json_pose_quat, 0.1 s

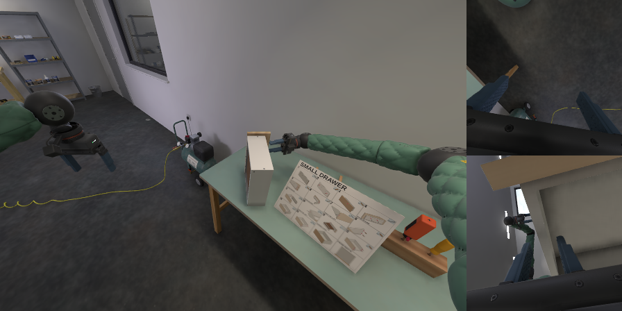R 847 -200 302, -26 97 -1, 6 0 -100, 40. L 561 471 422, 0 0 -100, 0 100 0, 110. Base. Camera 150 2 802, 78 0 -62, 0 -100 0
{"right": {"position": [0.847, -0.200, 0.302], "rotation": [0.699, -0.702, -0.115, 0.071], "gripper": 0.040}, "left": {"position": [0.561, 0.471, 0.422], "rotation": [0.002, 0.001, 1.000, -0.002], "gripper": 0.110}, "base": [0.000, 0.000, 0.000]}

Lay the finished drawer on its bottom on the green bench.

{"right": {"position": [0.846, -0.203, 0.302]}, "left": {"position": [0.561, 0.469, 0.422]}}
